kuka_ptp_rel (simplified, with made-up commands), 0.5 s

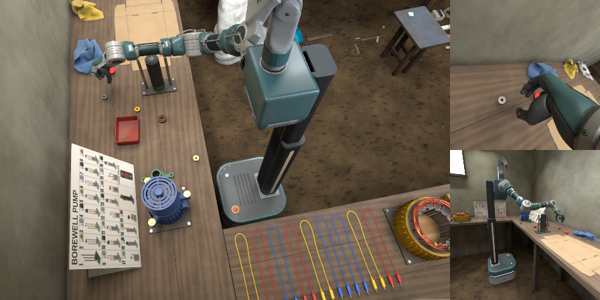R joints 33 42 -20 73 21 -69 56, 637 -434 915, 8 10 -99, 68 -73 -1, 32, tips 15 24 124, 23 71 126, 6 71 125, -10 40 66, -21 39 59. Torso joints 794. Base. Camera 338 542 2036, -12 -42 -90, -97 22 3

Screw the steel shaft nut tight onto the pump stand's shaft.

PTP_REL {A1 6.48, A2 -9.19, A3 -4.99, A4 -14.64, A5 -11.72, A6 -1.22, A7 7.38}
GRIP(34.9)
